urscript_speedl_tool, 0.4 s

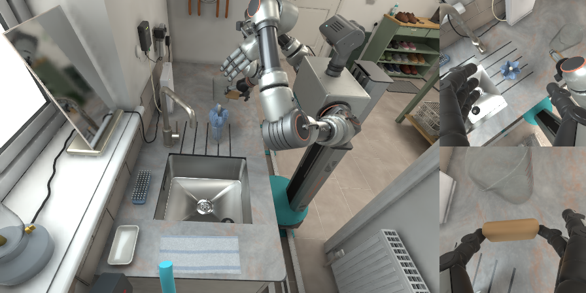R 127 650 1043, -41 78 47, 91 29 30, 74, tips 0 -49 145, 23 78 145, 0 43 147, -23 78 145. L 93 371 777, -41 85 33, 63 0 78, 103, tips 0 62 145, 23 -59 147, 0 -59 147, -23 -59 147. Base. Camera 780, 5 71 70, 100 -7 0

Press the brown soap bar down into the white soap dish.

speedl(in_tool([0.026, -0.036, -0.036, -0.24, -0.19, 0.60]), a=5) # right
rq_move(135) # right
set_thumb([0.000, 0.000, 0.000]) # right
set_index([0.000, 0.000, 0.000]) # right
set_middle([0.000, 0.000, 0.000]) # right
set_ring([0.000, 0.000, 0.000]) # right
speedl(in_tool([0.000, 0.000, 0.000, 0.00, 0.00, 0.00]), a=5) # left
rq_move(46) # left
set_thumb([0.000, 0.000, 0.000]) # left
set_index([0.000, 0.000, 0.000]) # left
set_middle([0.000, 0.000, 0.000]) # left
set_ring([0.000, 0.000, 0.000]) # left
set_base([0.000, 0.000, 0.000])
